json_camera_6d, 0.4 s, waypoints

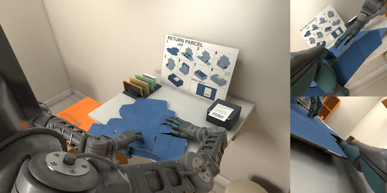R 167 197 987, -18 50 85, -68 -68 26, 31, tips 57 102 77, 26 144 97, 4 153 102, -17 145 98. L -42 228 894, 30 58 75, -60 73 -33, 67, tips 16 -7 125, 21 -89 125, 4 -89 124, -13 -85 121. Base. Camera 1525, -8 -81 -58
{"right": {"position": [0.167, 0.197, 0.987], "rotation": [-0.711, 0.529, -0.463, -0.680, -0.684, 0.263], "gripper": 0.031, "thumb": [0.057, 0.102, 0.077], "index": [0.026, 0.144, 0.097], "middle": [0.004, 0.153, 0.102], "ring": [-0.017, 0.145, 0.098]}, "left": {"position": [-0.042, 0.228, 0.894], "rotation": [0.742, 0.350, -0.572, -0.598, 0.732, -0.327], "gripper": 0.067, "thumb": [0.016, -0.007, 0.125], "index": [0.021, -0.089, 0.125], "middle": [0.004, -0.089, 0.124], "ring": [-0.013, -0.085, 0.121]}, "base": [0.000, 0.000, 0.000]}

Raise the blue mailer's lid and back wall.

{"right": {"position": [0.153, 0.187, 0.961], "rotation": [-0.713, 0.521, -0.470, -0.676, -0.689, 0.262], "gripper": 0.021, "thumb": [0.046, 0.109, 0.069], "index": [0.031, 0.140, 0.101], "middle": [0.005, 0.153, 0.102], "ring": [-0.017, 0.145, 0.097]}, "left": {"position": [-0.044, 0.248, 0.906], "rotation": [0.740, 0.351, -0.573, -0.606, 0.719, -0.342], "gripper": 0.067, "thumb": [0.015, -0.005, 0.124], "index": [0.021, -0.090, 0.125], "middle": [0.004, -0.090, 0.125], "ring": [-0.013, -0.090, 0.122]}, "base": [0.000, 0.000, 0.000]}
